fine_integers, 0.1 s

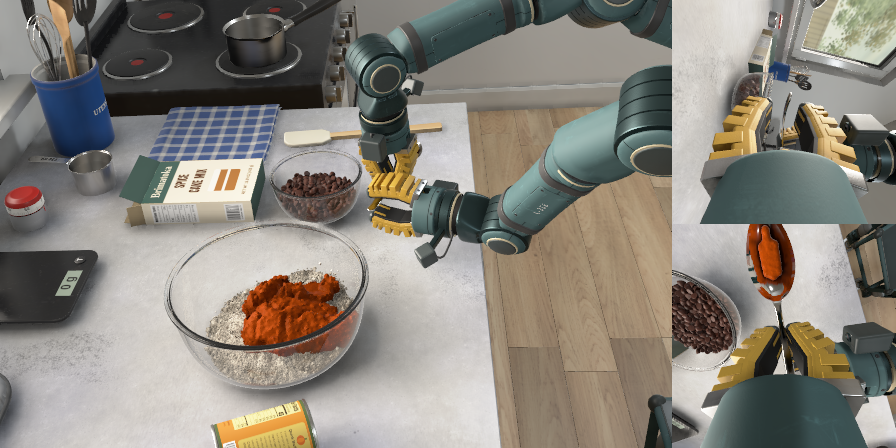R 692 -115 113, -6 -16 -98, -93 36 0, 4. L 711 -59 98, 94 -35 0, 2 5 100, 28. Camera 635 1008 813, 11 -81 -57, -99 -7 -8
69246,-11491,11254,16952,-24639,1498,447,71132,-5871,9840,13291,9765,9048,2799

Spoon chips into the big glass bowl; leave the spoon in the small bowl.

69236,-11486,11280,16949,-24637,1504,0,71142,-5879,9853,13267,9784,9019,12
